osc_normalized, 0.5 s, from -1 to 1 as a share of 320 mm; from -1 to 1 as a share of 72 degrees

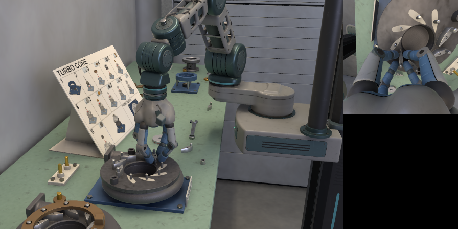R 377 378 86, 0 0 -100, 92 -40 0, 23, tips 0 -21 158, 21 0 157, 0 22 157, -21 0 156. Base. Camera 160 1299 555, 17 -92 -35, -98 -19 1

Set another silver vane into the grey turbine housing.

[-0.014, -0.145, 0.109, 0.001, -0.001, -0.082, 0.69, 0.000, -0.004, 0.000, 0.000, 0.000, 0.000, 0.000, -0.003, 0.000, -0.004, 0.000, 0.001, 0.000, 0.000, 0.000]
